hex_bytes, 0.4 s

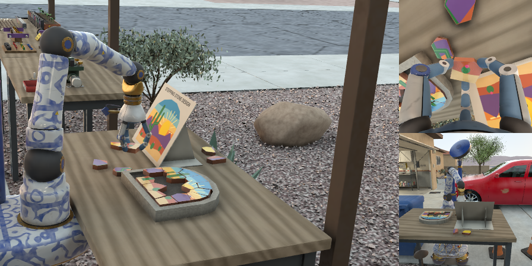R -195 626 1817, 0 100 0, 53 0 85, 50, tips 0 -33 146, 29 17 146, -29 16 146. Base. Camera 709, 2 30 95, 100 -6 0

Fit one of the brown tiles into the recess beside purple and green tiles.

74976B7FD8127F7BC0C10800800800800800800800800800800800800
